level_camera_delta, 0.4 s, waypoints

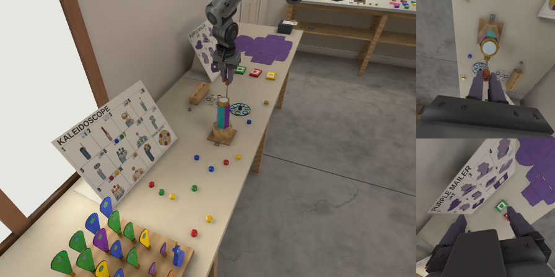R 80 407 1536, -11 98 15, 84 1 55, 94. L 75 503 916, 9 97 22, -92 0 39, 16. Base. Camera 778, 0 67 74, 100 1 0

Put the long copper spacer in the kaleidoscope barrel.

R500500500 L501515502495500502484 B500500500
